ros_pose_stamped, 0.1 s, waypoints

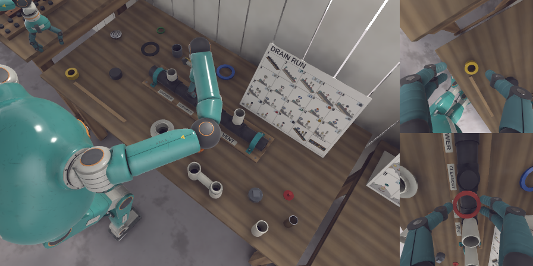R 591 -205 145, 0 1 -100, 100 1 0, 49, tips 0 -33 146, 12 33 147, -12 32 147. L 363 437 163, 0 -1 -100, 87 -50 0, 71, tips 0 45 145, 12 -44 146, -12 -44 147. Base. Camera 54 -629 1101, 36 28 -89, 62 -78 1
right_pose: {position: {x: 0.5907, y: -0.2047, z: 0.1453}, orientation: {x: -0.703, y: -0.711, z: -0.004, w: 0.004}}
right_gripper: {position: 0.0488}
right_thumb: {thumb_x: 0.0000, thumb_y: -0.0334, thumb_z: 0.1457}
right_index: {index_x: 0.0115, index_y: 0.0325, index_z: 0.1469}
right_middle: {middle_x: -0.0115, middle_y: 0.0324, middle_z: 0.1469}
left_pose: {position: {x: 0.3628, y: 0.4372, z: 0.1634}, orientation: {x: 0.865, y: 0.502, z: -0.001, w: 0.003}}
left_gripper: {position: 0.0713}
left_thumb: {thumb_x: 0.0000, thumb_y: 0.0445, thumb_z: 0.1451}
left_index: {index_x: 0.0115, index_y: -0.0439, index_z: 0.1463}
left_middle: {middle_x: -0.0115, middle_y: -0.0440, middle_z: 0.1465}
base: {forward: 0.0000, left: 0.0000, turn_left: 0.000}

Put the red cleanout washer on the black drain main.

right_pose: {position: {x: 0.5959, y: -0.2096, z: 0.1314}, orientation: {x: -0.705, y: -0.709, z: -0.003, w: 0.001}}
right_gripper: {position: 0.0463}
right_thumb: {thumb_x: 0.0000, thumb_y: -0.0323, thumb_z: 0.1456}
right_index: {index_x: 0.0115, index_y: 0.0323, index_z: 0.1468}
right_middle: {middle_x: -0.0115, middle_y: 0.0314, middle_z: 0.1468}
left_pose: {position: {x: 0.3630, y: 0.4369, z: 0.1631}, orientation: {x: 0.863, y: 0.505, z: -0.001, w: 0.003}}
left_gripper: {position: 0.0725}
left_thumb: {thumb_x: 0.0000, thumb_y: 0.0448, thumb_z: 0.1451}
left_index: {index_x: 0.0115, index_y: -0.0442, index_z: 0.1462}
left_middle: {middle_x: -0.0115, middle_y: -0.0443, middle_z: 0.1465}
base: {forward: 0.0001, left: 0.0003, turn_left: 0.000}
